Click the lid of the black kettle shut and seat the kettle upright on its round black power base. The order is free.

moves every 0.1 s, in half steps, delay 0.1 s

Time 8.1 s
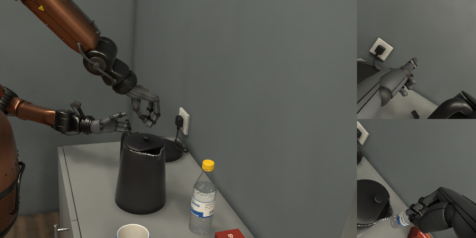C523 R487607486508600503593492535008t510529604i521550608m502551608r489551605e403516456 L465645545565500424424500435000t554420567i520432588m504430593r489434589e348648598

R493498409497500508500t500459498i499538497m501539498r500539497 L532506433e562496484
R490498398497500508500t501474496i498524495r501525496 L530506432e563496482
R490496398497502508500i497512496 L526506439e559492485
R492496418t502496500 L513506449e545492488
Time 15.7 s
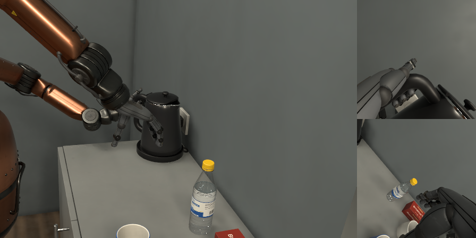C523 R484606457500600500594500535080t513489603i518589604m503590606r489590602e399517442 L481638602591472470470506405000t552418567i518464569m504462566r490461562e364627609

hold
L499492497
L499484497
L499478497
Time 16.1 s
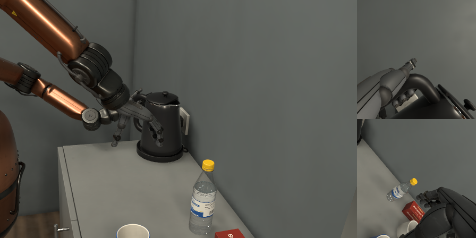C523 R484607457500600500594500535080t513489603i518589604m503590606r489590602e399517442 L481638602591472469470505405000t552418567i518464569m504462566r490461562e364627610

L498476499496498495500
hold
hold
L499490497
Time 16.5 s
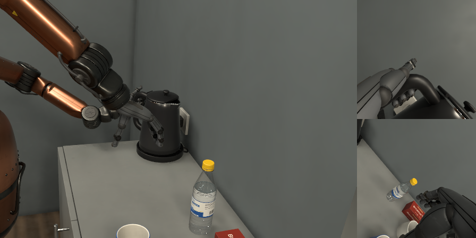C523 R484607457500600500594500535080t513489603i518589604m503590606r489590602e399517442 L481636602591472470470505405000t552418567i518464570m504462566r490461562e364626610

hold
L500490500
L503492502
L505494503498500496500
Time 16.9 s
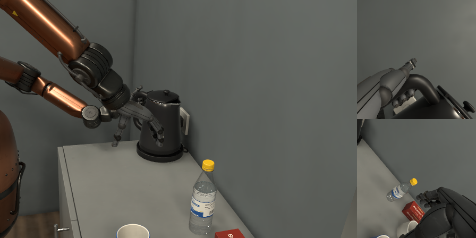C523 R484607457500600500594500535080t513489603i518589604m503590606r489590602e399517442 L482636602591472470470505405000t552418567i518464570m504462566r490461562e364626610

L502498501
L500502500
L499504497495500497500
L499504497
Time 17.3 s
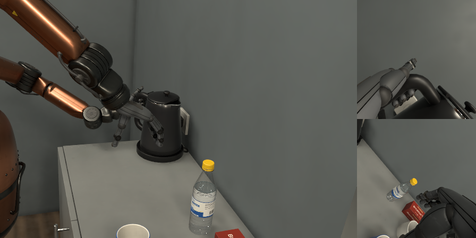C523 R484606457500600500594500535080t513489603i518589604m503590606r489590602e399517442 L482637602591473470470505405000t552418567i518464570m504462566r490461562e365626610

L499502497
Li500499496
hold
hold
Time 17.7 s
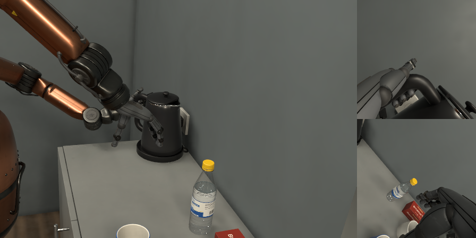C523 R484606457500600500594500535080t513489603i518589604m503590606r489590602e399517442 L482638602591472470470505405000t552418567i518464569m504462566r490461562e365627609

L498484499
L497474498497502498500
L492470497497502501500
L488474497495500504500i500499499m500499500r500499500
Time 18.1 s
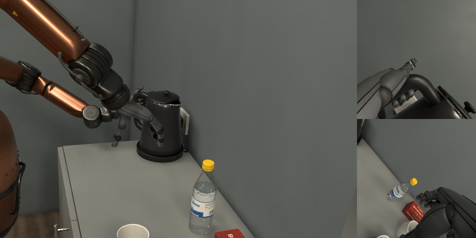C523 R484607457500600500594500535080t513489603i518589604m503590606r489590602e399517442 L482635602592474469469504405000t552418567i518464570m504462566r490461562e364625611

L486478496495500504500e481490512
L489484495497500505500i500499499e484490511
L489488498497500505500i500500499e488490509
L490490496496500502500e489492507
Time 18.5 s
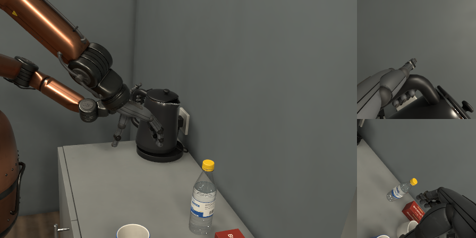C523 R484607457500600500594500535080t513489603i518589604m503590606r489590602e399517442 L479634602593481470469501405000t552418567i518464572m504462567r490461563e360622614

Le493496503
L498492496i500500498
L499492497498500496500
hold
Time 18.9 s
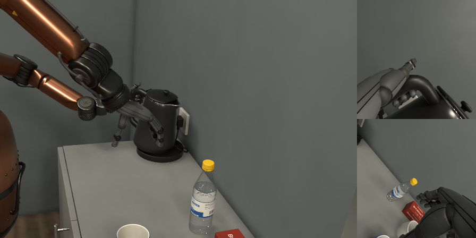C523 R484607457500600500594500535080t513489603i518589604m503590606r489590602e399517442 L479633602594482470469501405000t552418567i518464573m504462567r490461563e360621614

Li501500491m500500496r500501497
hold
hold
L497490498i500499494
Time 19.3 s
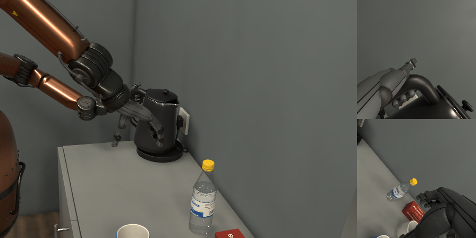C523 R484607457500600500594500535080t513489603i518589604m503590606r489590602e399517442 L479633602594482470469501405000t552418567i518465570m504463566r490462562e360621614

L497488498
hold
hold
Lr500500499
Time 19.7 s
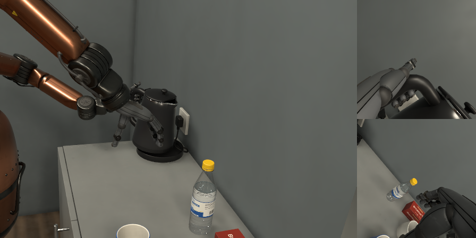C523 R484607457500600500594500535080t513489603i518589604m503590606r489590602e399517442 L479633602594482470469501405000t552418567i518465570m504463565r490462561e360620615

hold
L498494496495500497500
L498500496
L501504498497500498500
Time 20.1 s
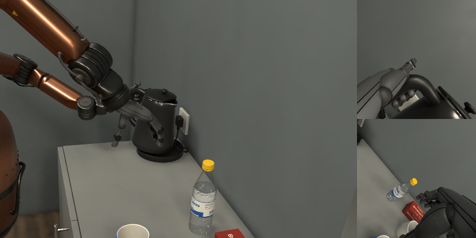C523 R484607457500600500594500535080t513489603i518589604m503590606r489590602e399517442 L479633601594482470469500405000t552418567i518465570m504463565r490462561e360621615

L507502497497500498500
L511496497
L514494497
L514494497496500495500
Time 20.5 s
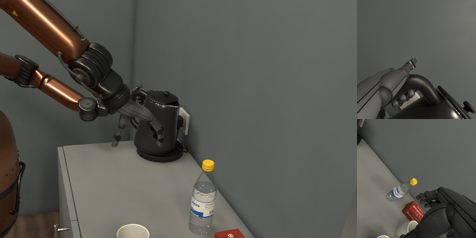C523 R484607457500600500594500535080t513489603i518589604m503590606r489590602e399517442 L481635601594483470469500405000t552418567i518465570m504463565r490462561e362621614

L514494497
L515494498496500495500
L515496498495500492500
L514496497
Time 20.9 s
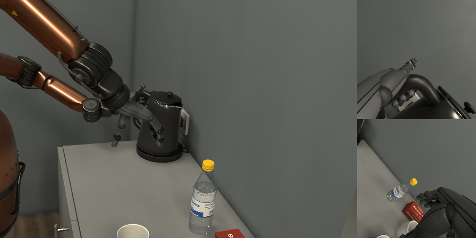C523 R484606457500600500594500535080t513489603i518589604m503590606r489590602e399517442 L484635601594482470469500405000t552418567i518465570m504463565r490462561e365622612

hold
hold
hold
L503498499495500492500
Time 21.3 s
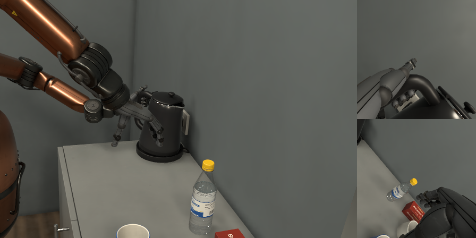C523 R484606457500600500594500535080t513489603i518589604m503590606r489590602e399517442 L485635601594482470469500405000t552418567i518465570m504463565r490462561e366622612

L504500500496500491500
L501500498496500488500
L497502498496500488500i500499496
L494502499495500490500
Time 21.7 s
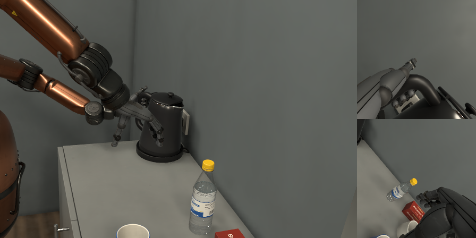C523 R484606457500600500594500535080t513489603i518589604m503590606r489590602e399517442 L485636602593478470469501405000t552418567i518465569m504463565r490463561e366624610

L495502497495500490500
L493502496496500488500
L493502496496500488500
hold
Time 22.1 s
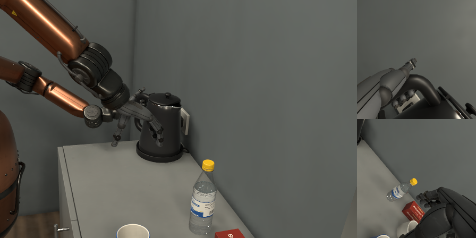C523 R484606457500600500594500535080t513489603i518589604m503590606r489590602e399517442 L483638602592474470469502405000t552418567i518465570m504463565r490463561e365626610

L500496496
hold
hold
L503492499
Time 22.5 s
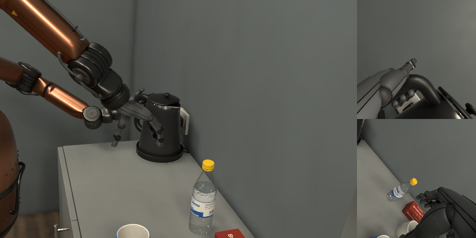C523 R484606457500600500594500535080t513489603i518589604m503590606r489590602e399517442 L483638602592474470469502405000t552418567i518465570m504463565r490463561e365626610

L504490500
L505490503
L505492503
L503496502
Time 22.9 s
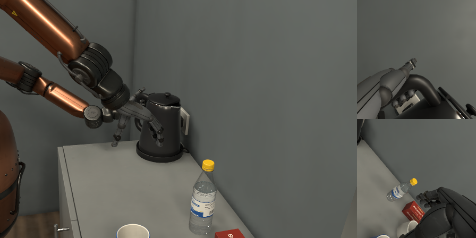C523 R484606457500600500594500535080t513489603i518589604m503590606r489590602e399517442 L484638603592474470469502405000t552418567i518465570m504463565r490463561e365626610

L503498499
L502498497
Lt501500500
hold
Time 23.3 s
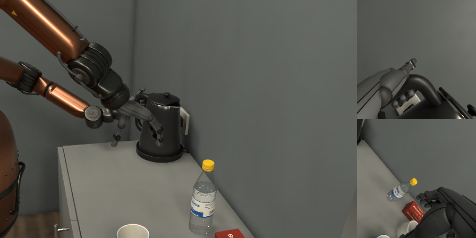C523 R484606457500600500594500535080t513489603i518589604m503590606r489590602e399517442 L484638604592474470469503405000t552418567i518465569m504463565r490463561e365626609

Lt502501500
L502500497498500499500i501499497m500499499
Li501496502m500498506r500499506
Li501484513m500486519r500485521
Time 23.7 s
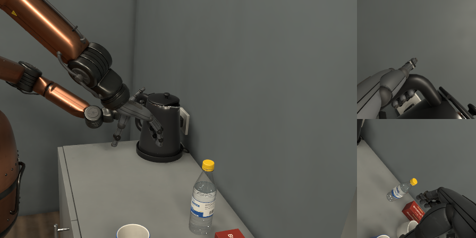C523 R484606457500600500594500535080t513489603i518589604m503590606r489590602e399517442 L484638604592475469469503405000t554419567i518465570m504463566r490463562e365626610

Li501470517m500468527r499475525
Li501469514
Li501477507m500481508r499487507
Li501491502m500491502r499492503
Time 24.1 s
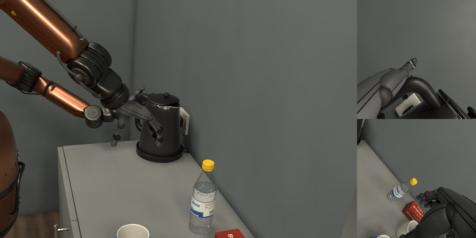C523 R484606457501600500594499535080t513489603i518589604m503590606r489590602e399517442 L484637604592473470469503405000t554419567i519433588m504433593r489439587e366626610

Li500499500
hold
Lr500499500
hold
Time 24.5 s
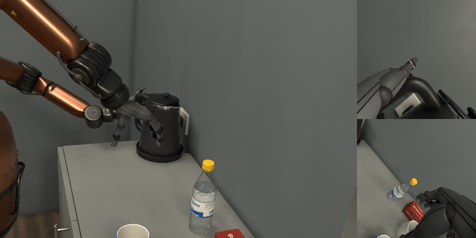C523 R484606457501600500594499535080t513489603i518589604m503590606r489590602e399517442 L484637604591473470469502405000t554419567i519432588m504429593r489434589e366626609

hold
L496510510
L486512527e483506504
L463508541
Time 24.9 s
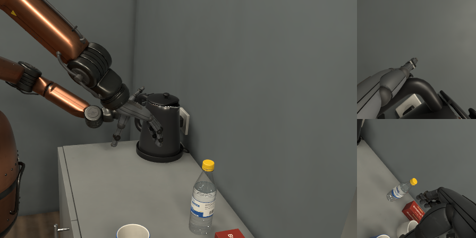C523 R484606456500600500594500535080t513489603i518589604m503590606r489590602e399517442 L483638606591473470469502405000t554419567i519432588m504429593r489434589e364626610

L437498545
R497498501 L422478539
L423458525
L429440512
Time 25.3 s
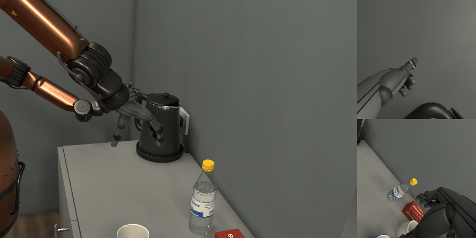C523 R484606457500600500594499535080t513489603i518589604m503590606r489590602e399517442 L468634615592473470469502405000t554419567i519432588m504429593r489434589e349621617

L434432504
L448442501
L462458500
L481478500
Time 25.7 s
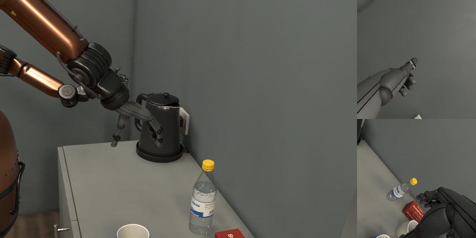C523 R484606457500600500594499535080t513489603i518589604m503590606r489590602e399517442 L456621615592473470469502405000t554419567i519432588m504429593r489434589e337612621

hold
hold
hold
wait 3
R500500500 L502502501
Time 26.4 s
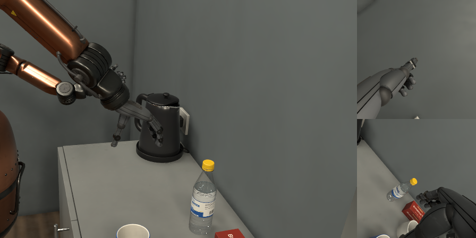C523 R484606457500600500594500535080t513489603i518589604m503590606r489590602e399517442 L455621615591473470469502405000t554419567i519432588m504429593r489434589e336612621

hold
hold
hold
hold
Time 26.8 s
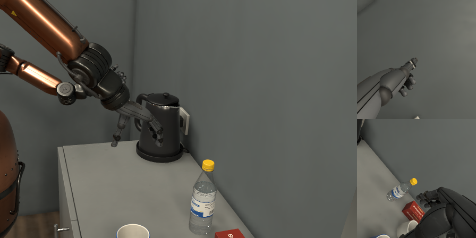C523 R484606457500600500594500535080t513489603i518589604m503590606r489590602e399517442 L455621615591473470469502405000t554419567i519432588m504429593r489434589e336612621

hold
hold
hold
hold
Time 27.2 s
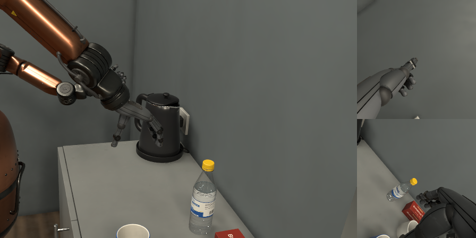C523 R484606457500600500594500535080t513489603i518589604m503590606r489590602e399517442 L455621615591473470469502405000t554419567i519432588m504429593r489434589e336612621

hold
hold
hold
hold
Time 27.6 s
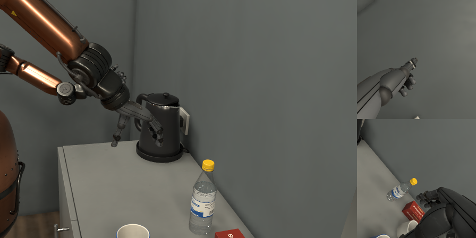C523 R484606457500600500594500535080t513489603i518589604m503590606r489590602e399517442 L455621615591473470469502405000t554419567i519432588m504429593r489434589e336612621

done
